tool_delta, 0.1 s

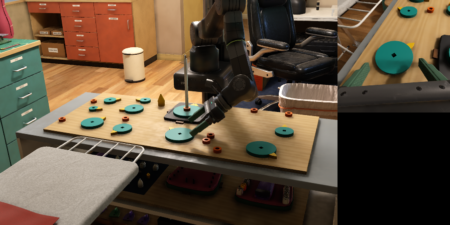R 57 607 1333, -79 61 0, 1 0 100, 110. Base. Camera 662, -2 38 92, 100 5 0

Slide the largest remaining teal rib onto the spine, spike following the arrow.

R498501504 B500500500
